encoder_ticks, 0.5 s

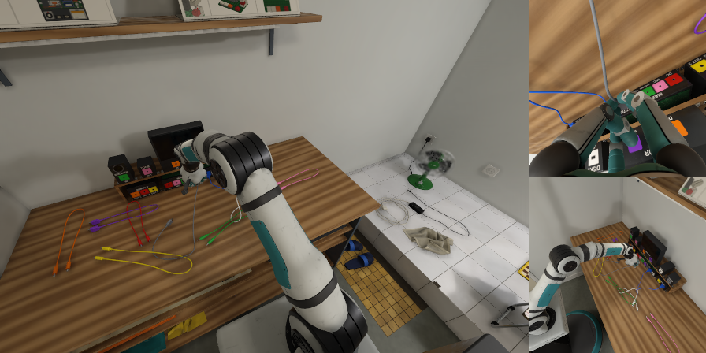R joints -15 42 80 -7 37 14, 763 168 116, 36 2 -93, 93 10 36, 28, tips 0 28 100, 9 0 147, 14 13 151, -14 12 151, -9 -1 147. Torso joints 631. Base. Camera 19 154 783, 67 -30 -68, -41 -91 0
1879,2531,2953,1967,2472,2207,28,0,28,100,9,0,147,14,13,151,-14,12,151,-9,-1,147,631,0,0,2048

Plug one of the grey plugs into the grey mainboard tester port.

1936,2620,2775,2015,2545,2118,13,0,28,100,-5,6,137,0,6,144,-1,3,144,5,6,138,631,0,0,2048
